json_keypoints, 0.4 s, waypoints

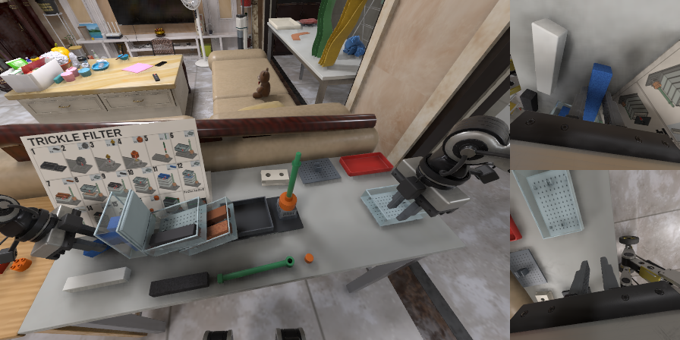R 341 -347 920, 0 0 -100, -98 -17 0, 22. L 334 413 801, 10 -42 -90, 92 39 -8, 28. Base. Camera 119 -2 1312, 67 -2 -74, -3 -100 0
{"right": {"points": [341.1, -346.4, 1039.8, 361.8, -343.0, 919.9, 320.8, -350.2, 919.8]}, "left": {"points": [322.3, 463.2, 909.5, 356.3, 422.8, 799.1, 312.3, 403.9, 802.9]}, "base": [0.0, 0.0, 0.000]}

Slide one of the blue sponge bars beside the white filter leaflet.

{"left": {"points": [321.5, 465.8, 912.5, 351.0, 423.4, 802.6, 316.1, 408.4, 805.6]}}
